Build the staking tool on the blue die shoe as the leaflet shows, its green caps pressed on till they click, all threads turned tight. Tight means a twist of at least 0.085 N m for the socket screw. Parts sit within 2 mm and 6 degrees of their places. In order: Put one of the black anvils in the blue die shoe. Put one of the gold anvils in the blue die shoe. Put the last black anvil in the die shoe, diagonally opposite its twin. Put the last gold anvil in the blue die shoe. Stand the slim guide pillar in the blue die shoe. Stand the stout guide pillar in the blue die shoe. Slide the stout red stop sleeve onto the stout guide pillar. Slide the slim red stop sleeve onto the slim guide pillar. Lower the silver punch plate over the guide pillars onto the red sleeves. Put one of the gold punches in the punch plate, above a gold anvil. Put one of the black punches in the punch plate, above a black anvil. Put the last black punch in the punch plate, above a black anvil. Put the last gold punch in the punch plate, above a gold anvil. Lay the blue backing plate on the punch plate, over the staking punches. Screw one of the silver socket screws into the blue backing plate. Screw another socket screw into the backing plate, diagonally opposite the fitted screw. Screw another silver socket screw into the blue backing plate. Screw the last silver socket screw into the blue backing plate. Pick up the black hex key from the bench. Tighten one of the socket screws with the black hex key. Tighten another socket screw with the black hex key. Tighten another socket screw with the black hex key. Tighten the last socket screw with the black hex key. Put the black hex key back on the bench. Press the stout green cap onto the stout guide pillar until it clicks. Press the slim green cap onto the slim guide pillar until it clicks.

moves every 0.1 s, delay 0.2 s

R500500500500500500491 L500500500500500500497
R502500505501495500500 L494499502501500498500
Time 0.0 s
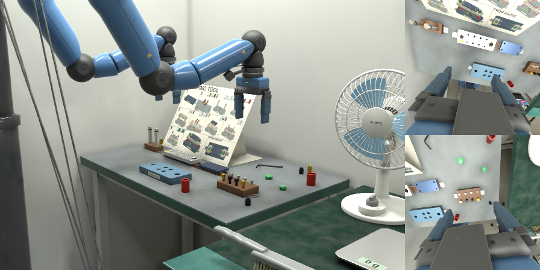C513 R538574608500600500568500427094e469537573 L468571681500600500568500426094e398537651

R505501514502487500475 L486497505504500494489
R507502524503479499500 L473496509505500492500
R510503531504472499464 L461495512505500493493
R511503534505468499500 L454494514505500494500
R512503536505467499479 L452493515505500496493
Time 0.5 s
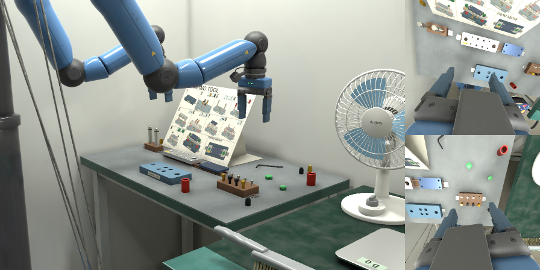C513 R541575615500600503583502445068e471536576 L459570684509599506568498426077e390540649

R513504535505467499500 L452493514505500497500
R513504535505467499500 L453494514505500498492
R512504535505467499500 L452494514504499498500
R512503535505467498500 L452494514503499498500
R510502531505471498500 L451494514502500498500
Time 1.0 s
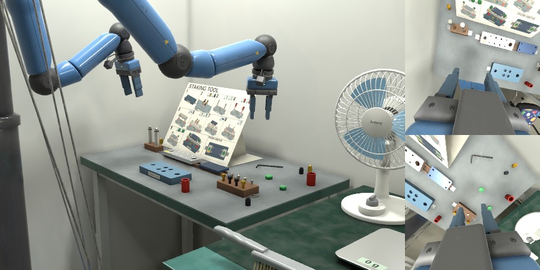C513 R547578635496599511600503506040e481527585 L433566692517598515567500426061e369546642

R508502524504477499500 L451494514502500498500
R505501516503485500500 L452493514503500498500
L453493514504500497500
L460494512504499497500
L470496509504499497500
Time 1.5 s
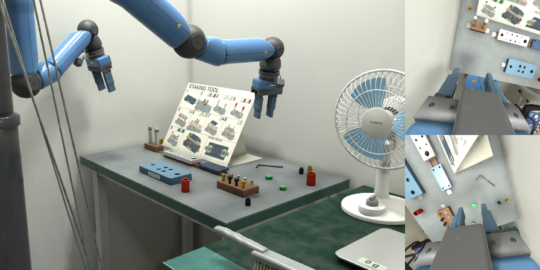C513 R552579648491598515589501546040e491513594 L409563699521596518568499426061e357547632

L483498506
L493499503
L499500501
hold
hold
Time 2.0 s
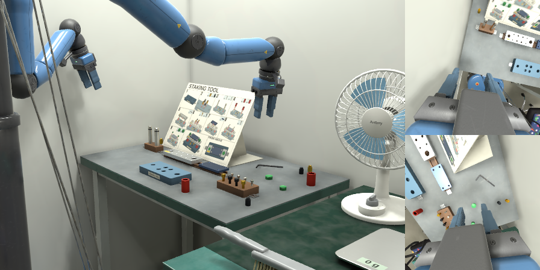C513 R552579648492598516589500547040e491513594 L395561703526594523568500427061e356547626

B502499500
B507497498
B514494497
B520491496
B525488494
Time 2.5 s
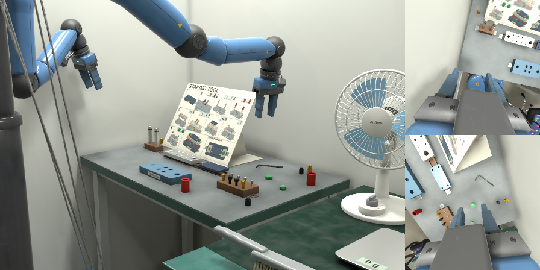C513 R553578648492598516589500546040e492514595 L397561704526594523568500427061e357547627

R504503501 B528486493
B531485493
B531485493
B530486493
B527488494
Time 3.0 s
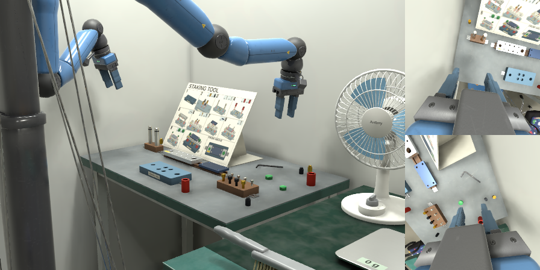C513 R572579649492598516590500544040e507513597 L417561709526594523566500425061e373547632

B523490495
B517492496
B511495498
R498498499500500499500
R497497499
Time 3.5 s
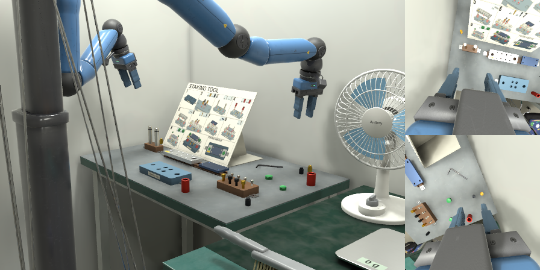C513 R586579649492598516591501542040e522513599 L432561712526594522565500424061e388547636

hold
hold
hold
hold
hold
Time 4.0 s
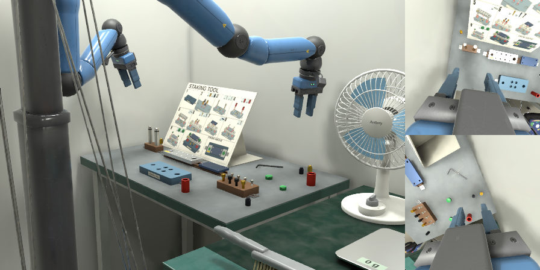C513 R586578649493598516591500542040e523514599 L432561712526594522565500424061e389547637

R500503500e500503500 L500503500e500503500
R499508500e500509500 L499509499e500509500
R498514500e500517500 L498515499e500516500
R499520500e500520500 L499521500e500520499
R501526500e501520500 L501525501e499520498
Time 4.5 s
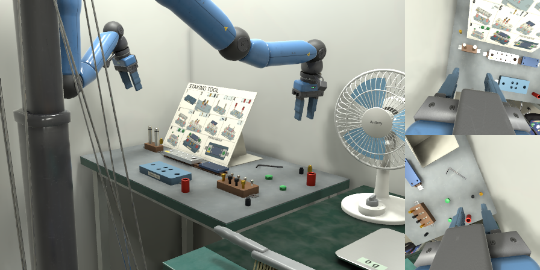C513 R587582650493598516591500542040e523515599 L433564712526594522565500424061e389549637

R501526500e501519500 L501525500e499520498
R500522500e500520500 L500521500e500520499
R500519500e500520500 L499519500e500520500
R500518499e500520500 L499519500e500520500
R499519499e500520500 L500520499e500520500
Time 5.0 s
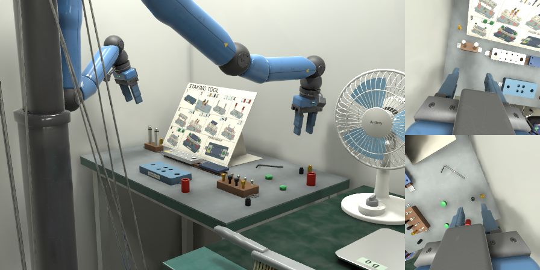C513 R587595650493598516591500542040e523526599 L433577712526594522565500424061e389560636

R500519500e500520500 L500520499e500520500
R500519500e500521500 L500519500e500521501
R500519500e500521500 L500519500e500521501
R500520500e500521500 L500520500e500520500
R500520500e500520500 L500520500e500520500
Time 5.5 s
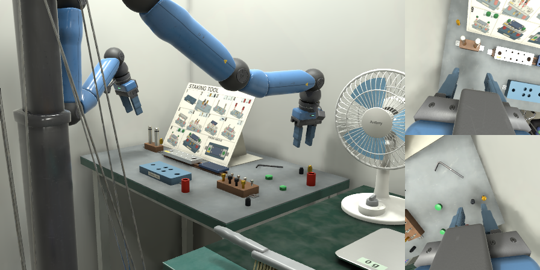C513 R586606649493598516591500542040e523538599 L433588712526594522565500424061e389571636

R500518500e500520500 L500518500e500520501
R500514500e499521500 L500514500e501520503
R500508500e499516500 L500508500e502515503
hold
hold
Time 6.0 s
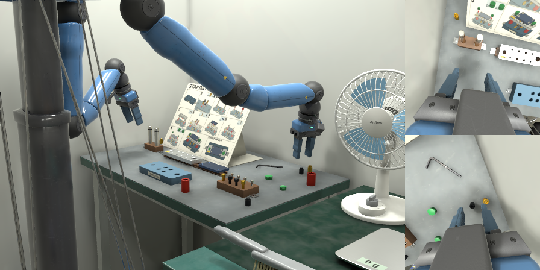C513 R587615650493598516591500542040e523549599 L433597712526594522565500424061e389582636

hold
hold
hold
R499507499
R499515499
